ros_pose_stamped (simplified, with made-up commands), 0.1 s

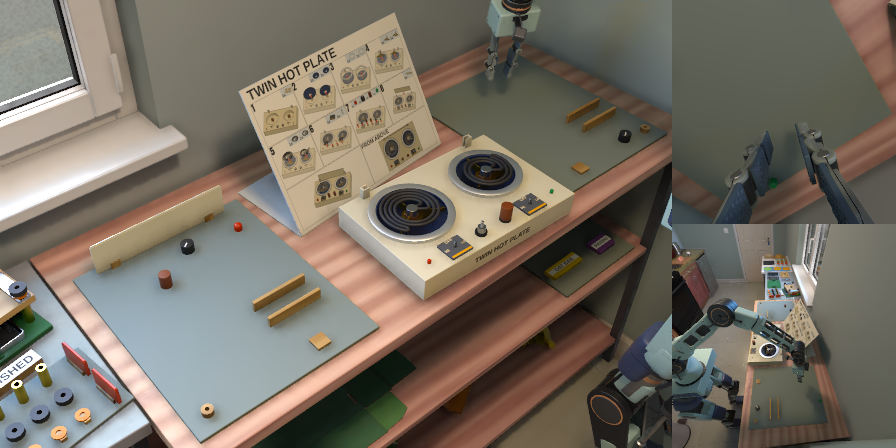R 657 -40 114, 17 -8 -98, 42 91 0, 31. Base. Camera -356 1274 1085, 58 -47 -67, -64 -77 -1
pose: {position: {x: 0.6569, y: -0.0403, z: 0.1137}, orientation: {x: 0.214, y: 0.972, z: -0.022, w: 0.092}}
gripper: {position: 0.0307}
base: {forward: 0.0000, left: 0.0000, turn_left: 0.000}

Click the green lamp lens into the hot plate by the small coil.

pose: {position: {x: 0.6955, y: -0.0799, z: 0.1117}, orientation: {x: 0.142, y: 0.984, z: -0.013, w: 0.109}}
base: {forward: 0.0000, left: 0.0002, turn_left: 0.000}
